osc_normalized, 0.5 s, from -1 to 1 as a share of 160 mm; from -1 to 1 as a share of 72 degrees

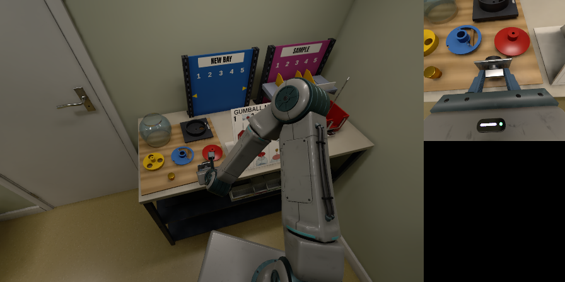R 433 313 44, 60 37 -70, 53 -85 0, 44. Base. Head 15 49. Camera -1 171 766, 64 18 -75, 27 -96 0

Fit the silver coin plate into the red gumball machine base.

[0.058, -0.195, 0.441, 0.000, 0.000, 0.000, 0.39, 0.000, 0.000, 0.000, 0.000, 0.000]
